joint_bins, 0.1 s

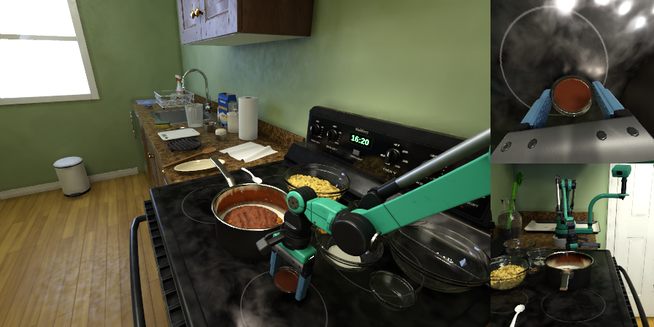R joints -9 38 142 6 90 89, 337 71 21, -2 10 -99, 98 17 0, 58. Camera 82 297 417, 81 -42 -40, -46 -89 0

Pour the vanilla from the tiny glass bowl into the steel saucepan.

128 125 125 128 128 128 163
